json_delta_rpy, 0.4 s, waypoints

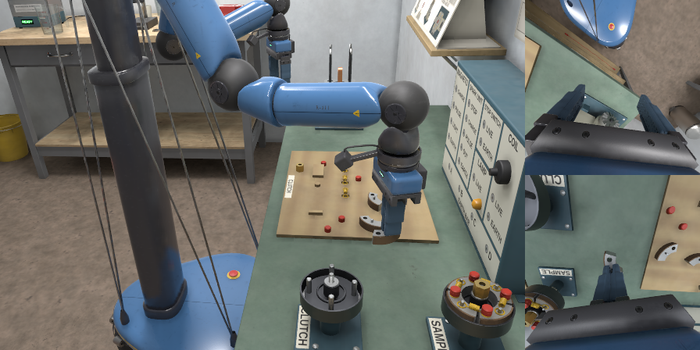R 537 -421 109, 0 1 -100, -27 96 0, 4. L 259 284 154, 0 0 -100, -44 90 0, 94. Base. Camera 438 -1113 593, -15 86 -48, 99 15 -5

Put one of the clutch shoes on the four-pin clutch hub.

{"right": {"position": {"x": -61.2, "y": -138.5, "z": 55.6}, "rotation": {"roll": 0.0, "pitch": 0.0, "yaw": 0.5}, "grip": 0.00}, "left": {"position": {"x": 0.0, "y": 0.1, "z": -0.2}}, "base": {"forward": -0.2, "left": 0.2, "turn_left": 0.0}}
